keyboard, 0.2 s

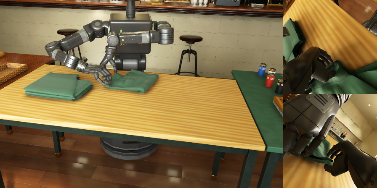R -181 525 1281, 53 84 -12, 81 -55 -19, 26, tips 15 26 124, 21 68 126, 4 67 125, -12 63 121, -28 68 109. L -164 526 1404, 40 91 -10, 89 -41 -22, 26, tips 15 -26 124, 21 -68 125, 4 -66 125, -12 -63 121, -28 -68 109. Base. Camera 1339, 1 42 91, 100 -2 0

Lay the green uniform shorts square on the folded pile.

R> a5 r4 w2 j1 x1 thumb 0 1 0 index 0 -1 0 middle 0 -2 0 L> a6 r2 w2 q1 j2 x1 thumb 0 -1 -1 index 0 1 0
